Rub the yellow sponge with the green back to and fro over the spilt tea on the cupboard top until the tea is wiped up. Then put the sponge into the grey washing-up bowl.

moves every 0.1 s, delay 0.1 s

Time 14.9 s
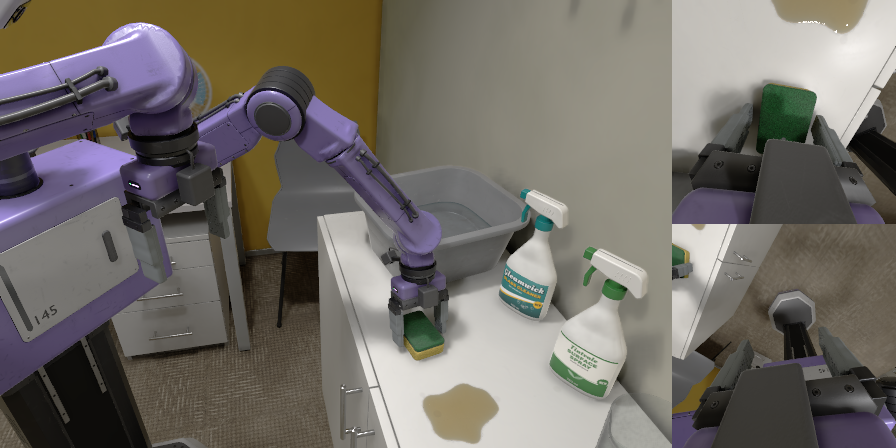C533 R455592367500600501447501415094e391550313 L541680417508597479407500463057e479565429

hold
hold
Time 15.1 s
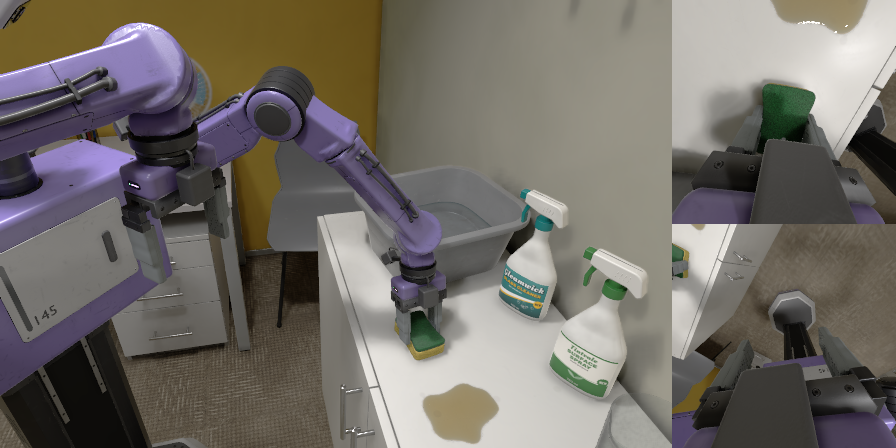C533 R455592367500600501447501415094e391550313 L541680417508597479407500463056e479565429

hold
L504491492500494500497
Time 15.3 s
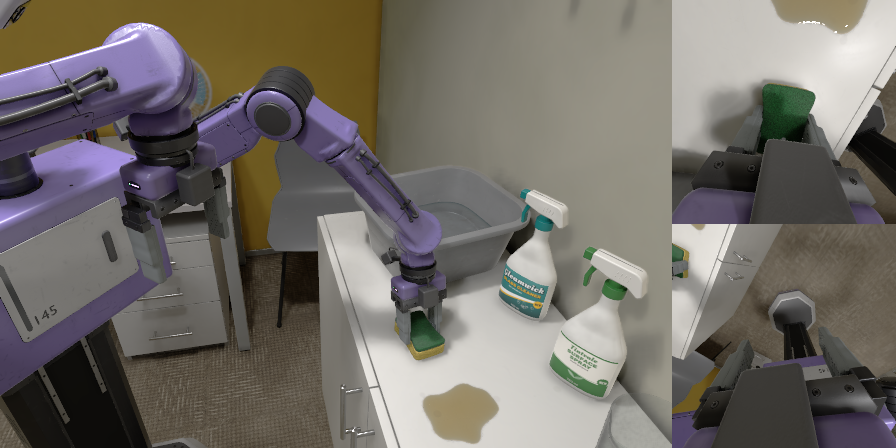C533 R455592367500600501447501415094e391550313 L541680417508597479407500463056e479565429

L509483484501488500500
L516480471501481500500
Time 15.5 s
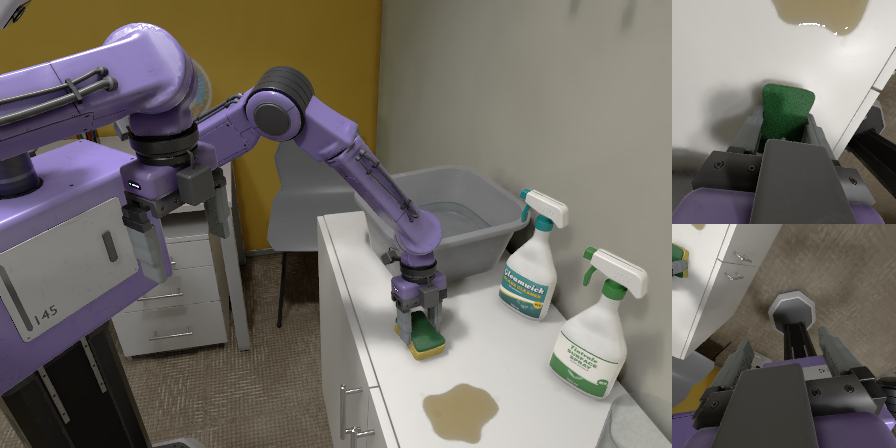C533 R455592367500600500448500415094e391550313 L542678415509597479409500458054e477565427

L520485462501478500497
L522494457500477500500
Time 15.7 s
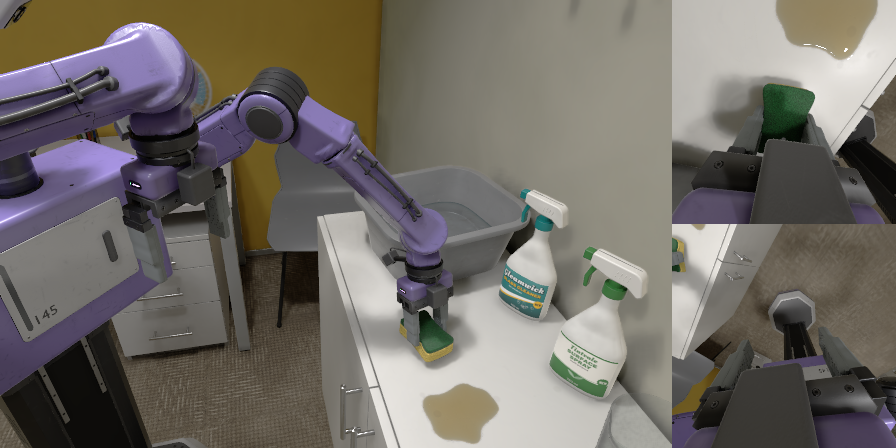C533 R455592367500600500447500415094e391550313 L545675410511598482415500447052e476566422

L522502458500478500497
L519510464500480500500
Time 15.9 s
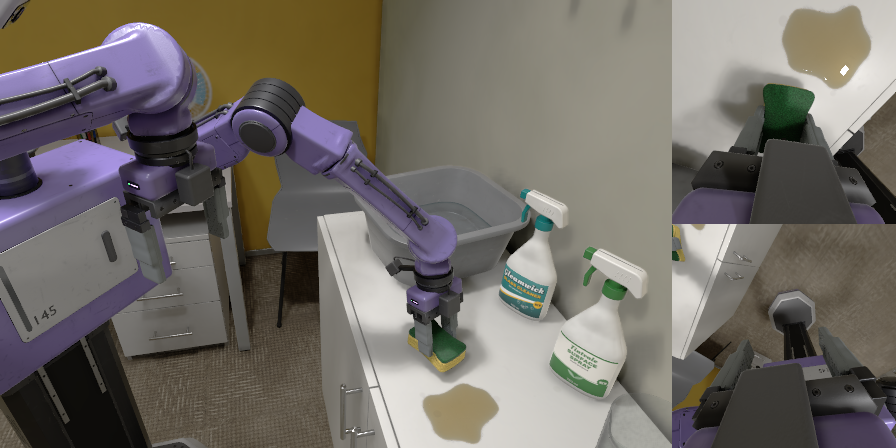C533 R455592367500600501447501415094e391550313 L549674402514598484423500437050e475569416

L516514470499483499497
L512517477499486499500
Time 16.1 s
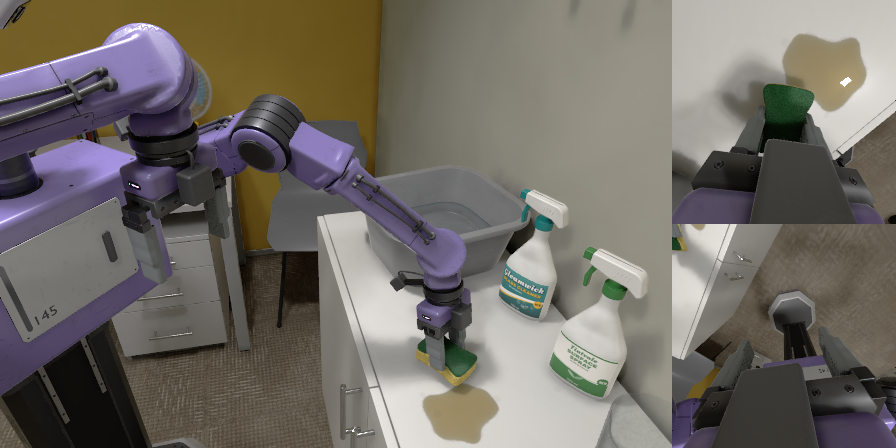C533 R455592367500600501447501415094e391550313 L552677397515598485430500429048e476574412

L508517485499488499497
L504512492
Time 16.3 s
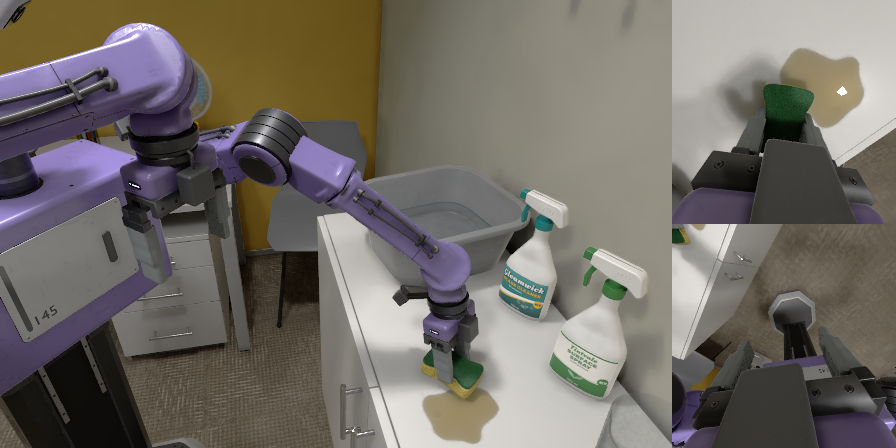C533 R455592367500600501448501415094e391550313 L554680393517598486435500424047e476578410

L502506497
hold
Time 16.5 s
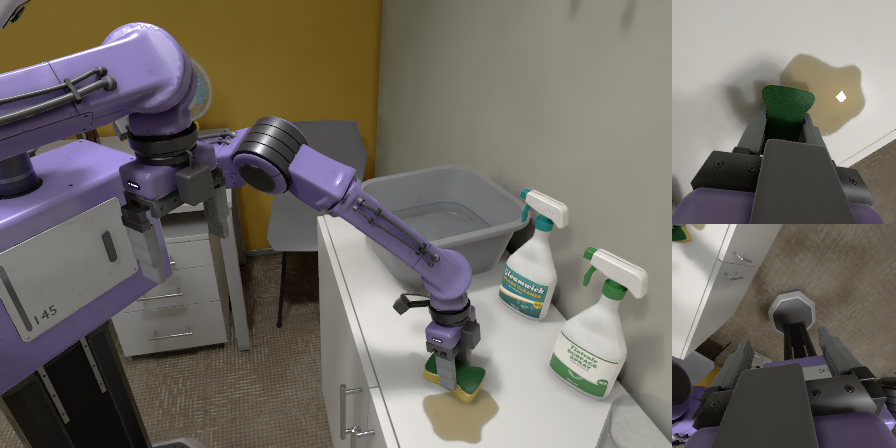C533 R455592367500600500448501415094e391550313 L554680393518597486438500422047e476579410

hold
hold
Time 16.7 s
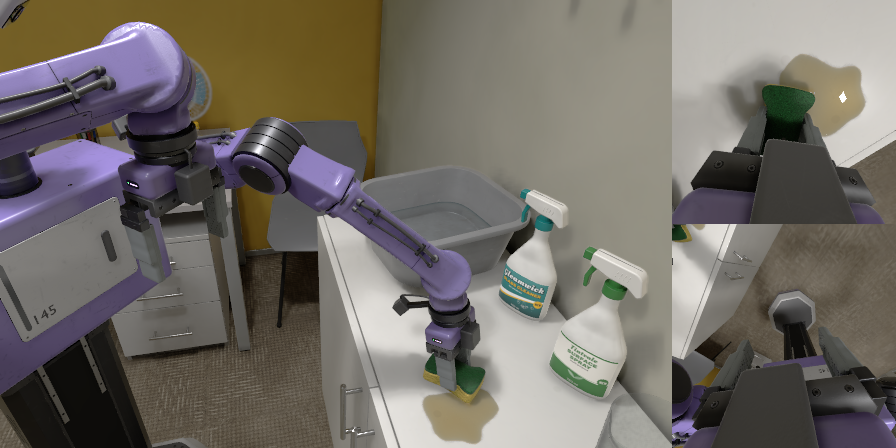C533 R455592367500600500448501415094e391550313 L554680393518597486438500422047e476579410

L495503492
L489502483e491500488
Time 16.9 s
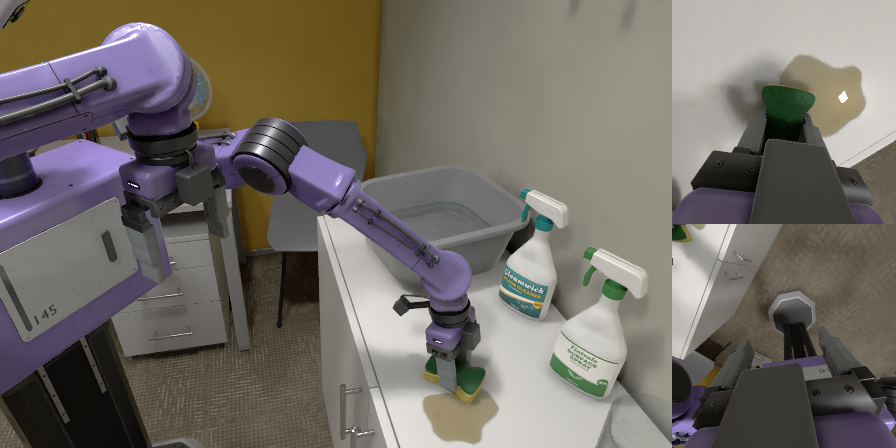C533 R455592367500600501448501415094e391550313 L554681392518597486438500422047e476579409

L480502472
L474502464
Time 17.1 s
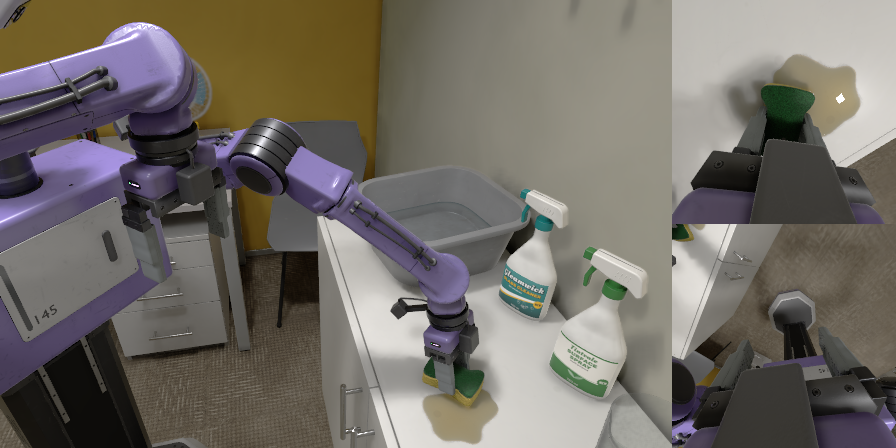C533 R455592367500600500447500415094e391550313 L551681389518597486438500421047e474579407

L469502459e482492485
L468502459e485491490
